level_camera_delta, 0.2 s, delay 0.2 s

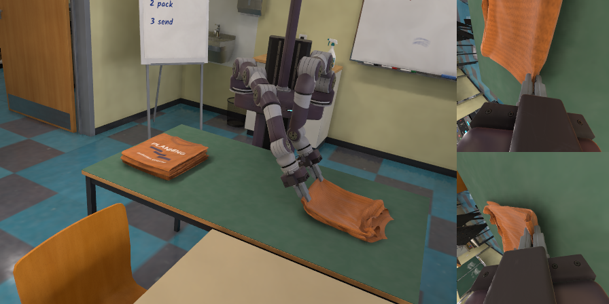R 380 757 1314, 54 80 -28, -70 61 37, 8. L 470 756 1492, 53 79 -29, -70 61 37, 8. Base. Camera 820, 4 41 91, 99 -10 0

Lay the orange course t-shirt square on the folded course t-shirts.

R500461500500500500496 L500461500500500500498 B500500500
